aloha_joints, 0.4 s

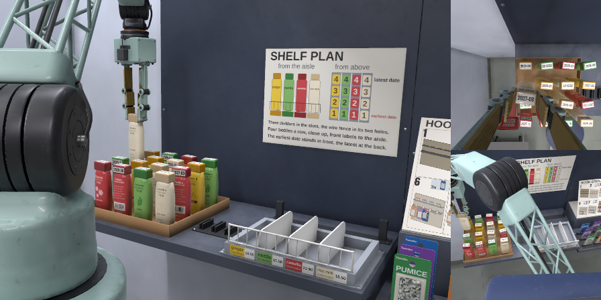R joints -34 43 73 0 64 42, 797 508 302, 0 0 -100, -14 -99 0, 48. Torso joints 160. Base. Camera -309 -500 453, 84 51 -18, 52 -86 2
[-0.586, 0.752, 1.268, -0.002, 1.123, 0.732, 0.28, 0.160, 0.000, 0.000, 0.000]

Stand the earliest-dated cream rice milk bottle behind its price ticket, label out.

[-0.552, 0.667, 1.283, -0.001, 1.194, 0.698, 0.24, 0.160, 0.000, 0.000, 0.000]
